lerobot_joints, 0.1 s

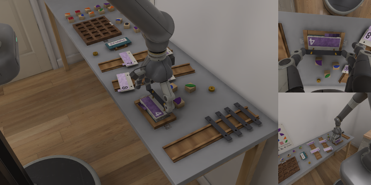R joints 43 52 31 101 -51 46 -100, 580 -175 67, -1 2 -100, -13 99 2, 114, tips 0 -72 176, 30 95 176, 0 65 178, -30 96 176. Torso joints 885. Camera 297 -844 723, 23 72 -66, 93 -36 -7
{"j1.pos": 43.3, "j2.pos": 52.3, "j3.pos": 31.5, "j4.pos": 100.8, "j5.pos": -50.9, "j6.pos": 45.6, "j7.pos": -99.7, "grip.pos": 75, "thumb_x.pos": 0.0, "thumb_y.pos": -72.4, "thumb_z.pos": 175.8, "index_x.pos": 30.3, "index_y.pos": 94.7, "index_z.pos": 176.2, "middle_x.pos": 0.0, "middle_y.pos": 65.2, "middle_z.pos": 178.3, "ring_x.pos": -30.3, "ring_y.pos": 95.9, "ring_z.pos": 176.2, "t1.pos": 885.0}

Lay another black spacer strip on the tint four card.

{"j1.pos": 43.2, "j2.pos": 52.3, "j3.pos": 31.4, "j4.pos": 100.9, "j5.pos": -50.9, "j6.pos": 45.4, "j7.pos": -99.5, "grip.pos": 65, "thumb_x.pos": 0.0, "thumb_y.pos": -57.8, "thumb_z.pos": 177.2, "index_x.pos": 30.3, "index_y.pos": 95.2, "index_z.pos": 176.5, "middle_x.pos": 0.0, "middle_y.pos": 44.1, "middle_z.pos": 178.4, "ring_x.pos": -30.3, "ring_y.pos": 95.5, "ring_z.pos": 176.4, "t1.pos": 885.0}
